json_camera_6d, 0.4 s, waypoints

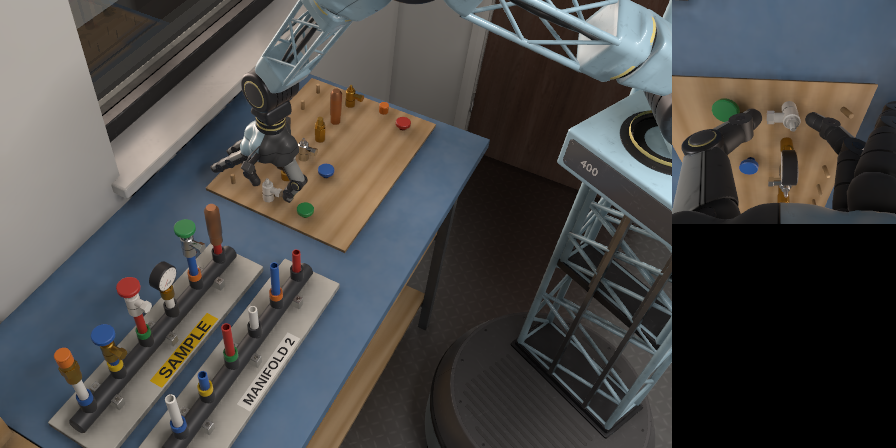R -140 -84 1523, -6 64 77, -87 -42 27, 60, tips 0 -43 176, 30 125 157, 0 40 178, -30 125 157. Base. Camera 1154, 2 -66 -75
{"arm": {"position": [-0.140, -0.084, 1.523], "rotation": [-0.493, 0.650, -0.578, -0.868, -0.416, 0.273], "gripper": 0.060, "thumb": [0.000, -0.043, 0.176], "index": [0.030, 0.125, 0.157], "middle": [0.000, 0.040, 0.178], "ring": [-0.030, 0.125, 0.157]}, "base": [0.000, 0.000, 0.000]}

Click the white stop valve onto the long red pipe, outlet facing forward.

{"arm": {"position": [-0.140, -0.082, 1.526], "rotation": [-0.494, 0.650, -0.578, -0.867, -0.416, 0.273], "gripper": 0.051, "thumb": [0.000, -0.038, 0.176], "index": [0.030, 0.124, 0.158], "middle": [0.000, 0.035, 0.178], "ring": [-0.030, 0.124, 0.157]}, "base": [0.000, 0.000, 0.000]}
